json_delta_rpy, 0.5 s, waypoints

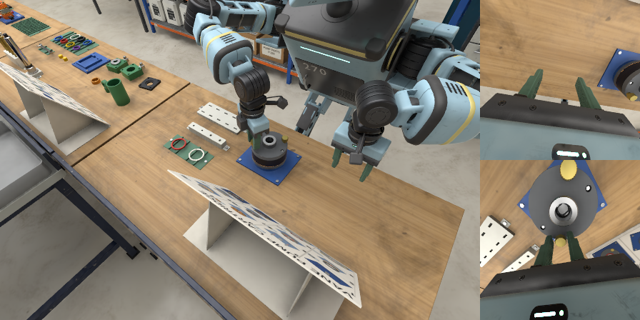R 503 -35 917, 0 0 -100, 44 90 0, 27. L 469 249 962, 1 1 -100, -1 -100 -1, 64. Base. Camera 939 324 1522, -45 -44 -77, -64 77 -7

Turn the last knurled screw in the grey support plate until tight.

{"right": {"position": {"x": 0.0, "y": 0.2, "z": 0.2}, "rotation": {"roll": -0.3, "pitch": 0.1, "yaw": 60.8}}, "left": {"position": {"x": 0.6, "y": 0.1, "z": -0.4}, "rotation": {"roll": 0.0, "pitch": 0.1, "yaw": -0.3}}, "base": {"forward": 0.3, "left": -0.1, "turn_left": 0.0}}
